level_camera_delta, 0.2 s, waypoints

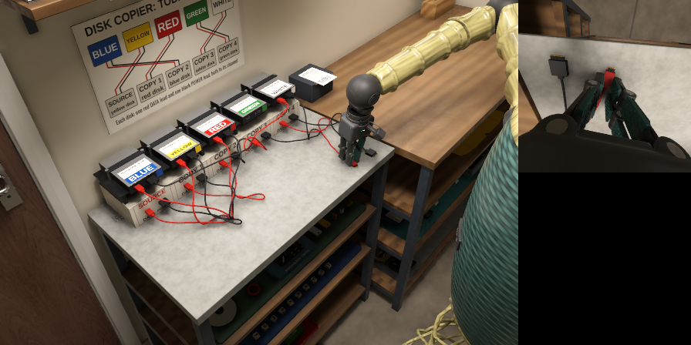R 204 837 1025, -8 99 10, -84 -1 -54, 14. Camera 861, -5 65 76, 100 7 0

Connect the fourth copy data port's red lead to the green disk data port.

R499496500500500500486
